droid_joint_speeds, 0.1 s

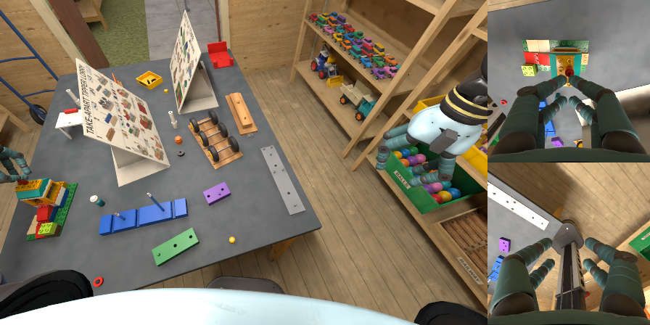R joints 108 78 -93 124 -74 100 -10, 363 -290 1127, -7 4 -100, -54 -84 0, 46, tips 19 -31 131, 19 31 131, -19 31 131, -19 -31 131. L joints 53 84 -63 55 -82 81 -19, 368 666 971, 2 -8 -100, 97 22 0, 2, tips 19 7 131, 19 -11 131, -19 -10 131, -19 8 132. Torso joints 779. Base. Head 4 56. Camera 123 6 1467, 56 4 -83, 7 -100 0

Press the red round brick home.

[0.00, 0.00, 0.00, 0.00, 0.00, 0.00, 0.00, 0.59, 0.000, 0.000, 0.000, 0.000, 0.000, 0.000, 0.000, 0.000, 0.000, 0.000, 0.000, 0.000, -0.03, -0.03, -0.02, -0.03, 0.02, -0.04, -0.01, 1.00, 0.000, 0.000, 0.000, 0.000, 0.014, 0.000, 0.000, 0.014, 0.000, 0.000, 0.000, 0.000, 0.000, 0.000, 0.000, 0.00, 0.00, 0.00]
